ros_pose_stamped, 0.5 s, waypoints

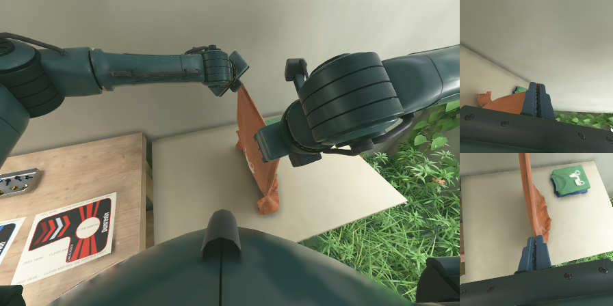R 352 -109 342, 55 -2 -83, 25 -95 19, 3. L 653 -37 343, 83 -25 -49, 17 -72 67, 3. Base. Head -2 48. Camera 108 -2 598, 67 -2 -74, -4 -100 0
right_pose: {position: {x: 0.3520, y: -0.1088, z: 0.3419}, orientation: {x: 0.946, y: 0.147, z: 0.285, w: 0.054}}
right_gripper: {position: 0.0034}
left_pose: {position: {x: 0.6531, y: -0.0366, z: 0.3431}, orientation: {x: 0.826, y: 0.248, z: 0.421, w: 0.280}}
left_gripper: {position: 0.0034}
base: {forward: 0.0000, left: 0.0000, turn_left: 0.000}
head: {pan: -0.035, tilt: 0.839}

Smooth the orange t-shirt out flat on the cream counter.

right_pose: {position: {x: 0.3428, y: -0.0788, z: 0.3179}, orientation: {x: 0.950, y: 0.146, z: 0.271, w: 0.046}}
right_gripper: {position: 0.0002}
left_pose: {position: {x: 0.6459, y: -0.0051, z: 0.3187}, orientation: {x: 0.842, y: 0.236, z: 0.412, w: 0.257}}
left_gripper: {position: 0.0057}
base: {forward: 0.0000, left: -0.0001, turn_left: 0.000}
head: {pan: -0.034, tilt: 0.837}
